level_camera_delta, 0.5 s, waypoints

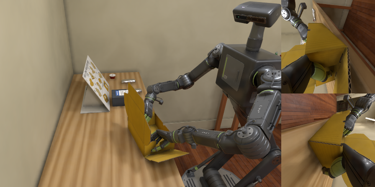R 5 733 1018, -68 70 -21, 33 4 -94, 36, tips 15 21 124, 21 73 125, 4 72 125, -13 72 122, -27 74 110. L 76 741 809, -73 64 -24, 31 0 -95, 1, tips 16 -32 124, 21 -50 125, 4 -46 125, -12 -47 121, -28 -51 109. Base. Camera 1565, 1 47 88, 100 -2 0

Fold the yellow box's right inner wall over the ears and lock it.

R499499499485500495492t499507500i500500500m500497500r500493500l500495500 L500505499500500502499t500496499i499503499m500501499r500499500l500500500 B500500500
